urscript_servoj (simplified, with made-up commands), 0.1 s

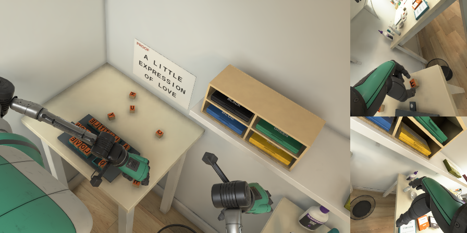R joints 82 30 -64 102 -132 95 -120, 544 -54 273, 0 0 -100, 100 0 0, 96, tips 15 -12 123, 21 106 124, 4 106 125, -13 107 122, -28 104 102. L joints 8 77 -32 129 45 -40 6, 391 234 37, 15 15 -98, -70 71 0, 17, tips 15 -24 124, 15 -70 125, 6 -43 74, -10 -40 66, -22 -39 60. Torso joints 280. Base. Camera 132 -235 1060, 39 50 -77, 87 -47 13
right: servoj([1.4298, 0.5203, -1.1147, 1.7813, -2.2987, 1.6517, -2.0896])
right: rq_move(0)
right: set_thumb([0.015, -0.012, 0.123])
right: set_index([0.021, 0.106, 0.124])
right: set_middle([0.004, 0.106, 0.125])
right: set_ring([-0.013, 0.107, 0.122])
right: set_little([-0.028, 0.104, 0.102])
left: servoj([0.1381, 1.3436, -0.5670, 2.2519, 0.7819, -0.7057, 0.1025])
left: rq_move(209)
left: set_thumb([0.015, -0.024, 0.124])
left: set_index([0.015, -0.070, 0.125])
left: set_middle([0.006, -0.043, 0.074])
left: set_ring([-0.010, -0.040, 0.066])
left: set_little([-0.022, -0.039, 0.060])
set_torso([0.280])
set_base([0.000, 0.000, 0.0000])

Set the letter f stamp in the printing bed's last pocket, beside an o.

left: servoj([0.1325, 1.3235, -0.5777, 2.2343, 0.7633, -0.6993, 0.0952])
left: rq_move(219)
left: set_thumb([0.015, -0.027, 0.124])
left: set_index([0.015, -0.066, 0.125])
left: set_middle([0.006, -0.044, 0.073])
left: set_ring([-0.010, -0.040, 0.065])
set_base([0.000, 0.000, -0.0002])
